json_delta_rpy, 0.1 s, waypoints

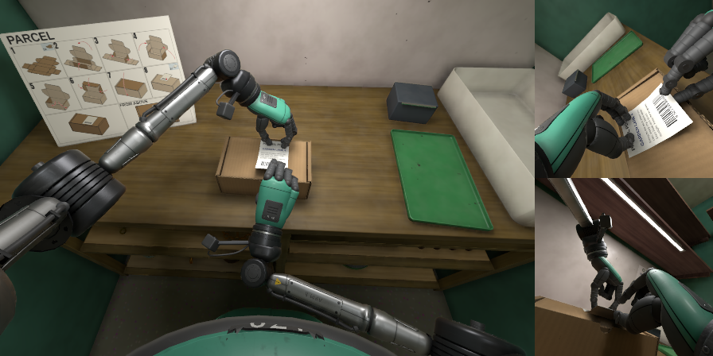R 436 12 111, 95 -4 -31, 29 -22 93, 5, tips 15 32 124, 16 61 126, 7 44 75, -10 40 66, -22 39 60. L 539 9 95, 2 -4 -100, 0 100 -4, 21, tips 16 -31 123, 24 -68 126, 6 -67 125, -10 -40 66, -21 -39 60. Base. Head 3 50. Camera 106 4 540, 58 4 -81, 6 -100 0

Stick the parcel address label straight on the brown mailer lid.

{"right": {"position": {"x": 0.0, "y": 0.9, "z": -0.4}, "rotation": {"roll": 0.0, "pitch": 0.1, "yaw": 0.0}, "grip": 0.04, "thumb": {"thumb_x": 0.1, "thumb_y": 0.6, "thumb_z": -0.5}, "index": {"index_x": -0.1, "index_y": 1.1, "index_z": -0.5}, "middle": {"middle_x": 0.0, "middle_y": 0.1, "middle_z": -1.4}, "ring": {"ring_x": 0.0, "ring_y": 0.0, "ring_z": -0.2}, "little": {"little_x": 0.2, "little_y": 0.0, "little_z": 0.1}}, "left": {"position": {"x": 0.2, "y": 1.8, "z": -6.3}, "rotation": {"roll": 0.3, "pitch": 0.3, "yaw": 0.0}, "grip": 0.37, "thumb": {"thumb_x": -1.9, "thumb_y": 13.5, "thumb_z": 1.8}, "index": {"index_x": 0.1, "index_y": -1.0, "index_z": -0.1}, "middle": {"middle_x": 0.0, "middle_y": -1.2, "middle_z": 0.4}, "ring": {"ring_x": 0.0, "ring_y": 0.0, "ring_z": 0.2}, "little": {"little_x": 0.4, "little_y": -0.1, "little_z": -0.3}}, "base": {"forward": 0.2, "left": 0.2, "turn_left": 0.0}, "head": {"pan": 0.5, "tilt": 0.0}}
